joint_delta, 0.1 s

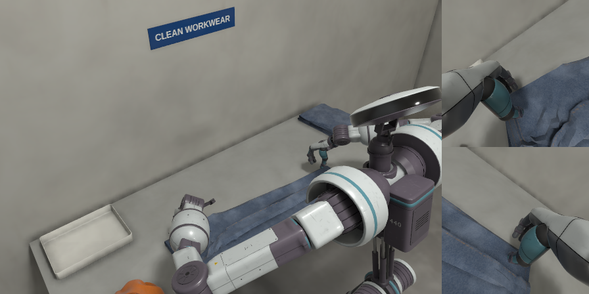R joints 46 75 -58 118 42 -53 53, 569 -381 908, -6 1 -100, 100 1 -6, 42, tips 22 27 153, 30 89 154, 6 89 154. L joints 48 70 -56 108 46 -54 47, 623 419 898, -8 -1 -100, -100 -4 8, 51, tips 21 -22 153, 30 -94 154, 6 -93 154. Torso joints 550. Base. Camera -425 934 2176, 67 -46 -58, -59 -80 -4

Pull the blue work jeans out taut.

R485526502476508553481499t500500500i500500500m500500500 L494497502475495534486499t500499500i500500500m500500500 B500500500
